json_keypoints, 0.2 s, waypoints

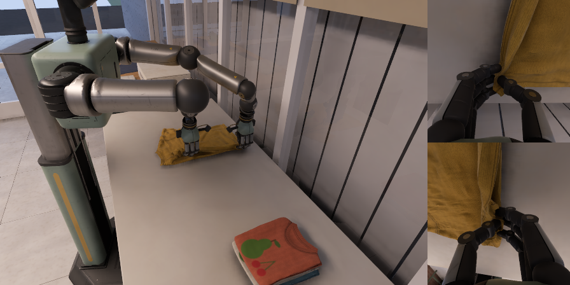R 401 30 57, -5 13 -99, 35 -93 -14, 0, tips 0 -5 143, 23 1 144, 0 12 148, -23 1 144. L 654 100 38, -4 11 -99, -36 93 12, 1, tips 0 6 142, 23 -5 144, 0 -12 147, -23 -5 144. Base. Camera 422 -955 754, 8 83 -55, 100 -9 1
{"right": {"points": [407.3, 13.9, 175.9, 397.4, 39.3, 58.6, 404.3, 20.7, 55.7], "thumb": [0.0, -4.9, 143.1], "index": [23.0, 1.3, 143.8], "middle": [0.0, 12.4, 147.8], "ring": [-23.0, 1.1, 144.2]}, "left": {"points": [659.2, 86.4, 157.0, 650.2, 109.3, 39.1, 657.7, 89.9, 36.6], "thumb": [0.0, 6.2, 142.5], "index": [23.0, -4.5, 144.4], "middle": [0.0, -12.4, 146.8], "ring": [-23.0, -5.2, 144.3]}, "base": [0.0, 0.0, 0.000]}

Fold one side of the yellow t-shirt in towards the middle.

{"right": {"points": [411.0, 6.0, 184.6, 401.6, 28.3, 66.6, 408.6, 9.4, 64.2], "thumb": [0.0, 2.7, 139.6], "index": [23.0, 1.2, 143.5], "middle": [0.0, 1.0, 143.6], "ring": [-23.0, 1.3, 144.1]}, "left": {"points": [659.4, 86.7, 157.7, 651.5, 107.2, 39.3, 658.6, 88.6, 37.3], "thumb": [0.0, -0.6, 139.3], "index": [23.0, -3.4, 143.9], "middle": [0.0, -4.0, 143.9], "ring": [-23.0, -4.6, 143.9]}}
